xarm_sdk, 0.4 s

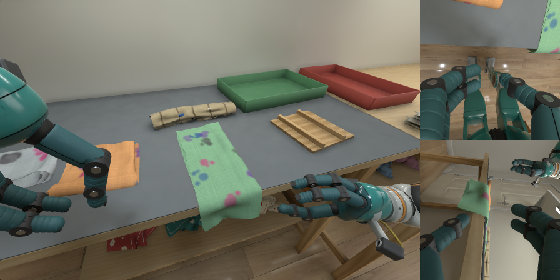R 320 -211 3, 28 96 3, -16 1 99, 56, tips 0 -37 146, 12 36 146, -12 36 147. L 328 90 109, 1 -18 -98, 5 -98 18, 24, tips 0 21 145, 12 -20 147, -12 -20 146. Base. Head -15 38. Camera 192 -22 274, 76 -20 -62, -26 -97 0
right.set_servo_cartesian([320.1, -211.0, 3.0, 88.3, 8.8, 163.7])
right.set_gripper_position(377)
right.move_thumb(0.0, -37.0, 145.7)
right.move_index(11.5, 36.0, 146.1)
right.move_middle(-11.5, 36.1, 146.5)
left.set_servo_cartesian([327.8, 89.8, 109.2, 169.8, 0.0, 2.6])
left.set_gripper_position(161)
left.move_thumb(0.0, 21.1, 145.4)
left.move_index(11.5, -20.0, 146.7)
left.move_middle(-11.5, -19.9, 146.3)
base.move(0.0, 0.0, 0.0)
head.move(-15.1, 38.0)

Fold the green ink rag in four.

right.set_servo_cartesian([326.2, -204.2, -5.5, 85.8, 17.5, 163.0])
right.set_gripper_position(382)
right.move_thumb(0.0, -37.2, 145.7)
right.move_index(11.5, 36.3, 146.2)
right.move_middle(-11.5, 37.0, 146.5)
left.set_servo_cartesian([327.7, 90.0, 109.0, 169.8, 0.0, 2.6])
left.set_gripper_position(162)
left.move_thumb(0.0, 20.6, 145.4)
left.move_index(11.5, -19.5, 146.6)
left.move_middle(-11.5, -20.0, 146.3)
base.move(0.1, 0.2, 0.0)
